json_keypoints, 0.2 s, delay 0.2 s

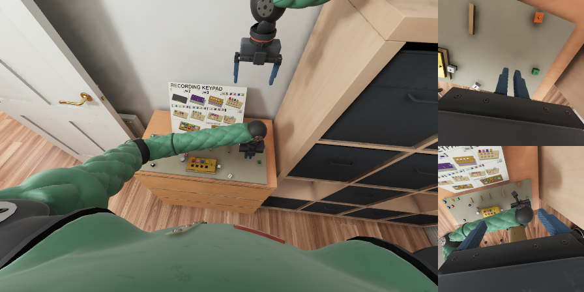R 637 -63 460, 0 0 -100, 0 -100 0, 110. L 555 -103 75, -1 0 -100, 4 -100 0, 13. Camera 134 6 803, 54 6 -84, 10 -100 0
{"right": {"points": [637.3, -63.2, 580.1, 636.9, 1.8, 460.1, 636.9, -128.2, 460.2]}, "left": {"points": [556.0, -103.3, 194.8, 555.8, -119.3, 74.8, 554.6, -86.6, 74.9]}}

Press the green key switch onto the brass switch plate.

{"right": {"points": [637.6, -63.8, 580.2, 637.4, 1.1, 460.1, 637.4, -128.9, 460.2]}, "left": {"points": [565.1, -168.9, 186.2, 566.1, -184.6, 66.2, 564.3, -152.0, 66.3]}}
